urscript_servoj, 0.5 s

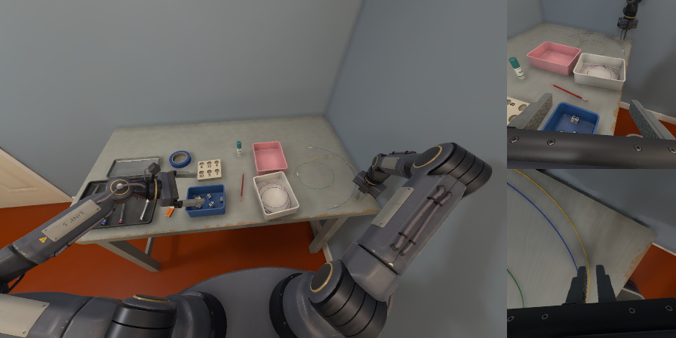R joints 46 46 2 75 -22 46 31, 427 -560 852, 0 0 -100, -88 -47 0, 13. L joints 72 64 80 113 148 -40 -65, 449 134 1038, 23 -86 -46, -97 -25 -1, 110. Torso joints 582. Base. Camera 49 -12 1592, 63 -9 -77, -15 -99 0
servoj([0.7969, 0.8094, 0.0389, 1.3155, -0.3854, 0.8019, 0.5451]) # right
rq_move(225) # right
servoj([1.2508, 1.1224, 1.4006, 1.9768, 2.5868, -0.6960, -1.1362]) # left
rq_move(0) # left
set_torso([0.582])
set_base([0.000, 0.000, 0.0000])

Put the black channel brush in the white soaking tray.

servoj([0.7932, 0.8090, 0.0379, 1.3169, -0.3858, 0.8013, 0.5486]) # right
set_base([0.000, 0.000, 0.0001])
